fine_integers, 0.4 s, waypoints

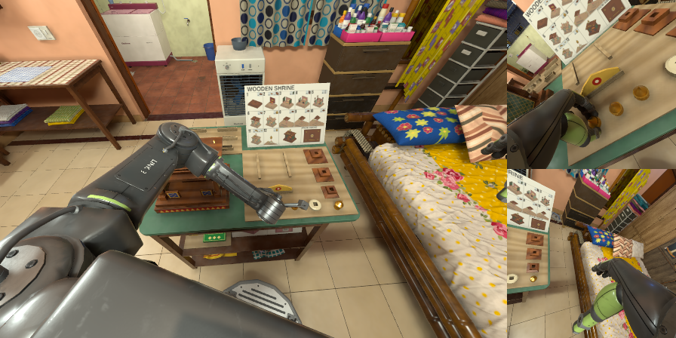R 410 -322 1182, 0 0 -100, 96 -26 0, 96, tips 15 -12 123, 21 106 124, 4 106 125, -13 107 122, -28 104 102. L 425 72 784, 0 -1 -100, -93 -38 0, 18, tips 15 -30 125, 24 -63 125, 6 -64 125, -10 -40 64, -21 -39 58. Base. Head 18 50. Camera 96 22 1417, 61 20 -77, 31 -95 0
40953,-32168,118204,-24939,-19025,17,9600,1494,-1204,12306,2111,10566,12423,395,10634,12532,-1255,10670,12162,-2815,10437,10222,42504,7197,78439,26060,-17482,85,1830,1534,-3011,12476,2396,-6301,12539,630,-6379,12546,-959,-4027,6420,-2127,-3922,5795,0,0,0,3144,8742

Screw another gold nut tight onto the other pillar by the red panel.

40973,-32172,118189,-24950,-19033,30,9600,1492,-1200,12307,2113,10562,12425,393,10631,12533,-1256,10665,12164,-2816,10434,10224,42565,7290,80846,27540,-15136,80,291,1629,-4586,11960,2307,-5549,12358,592,-5583,12253,-957,-4068,6133,-2132,-4031,5532,23,2,-5,3141,8733
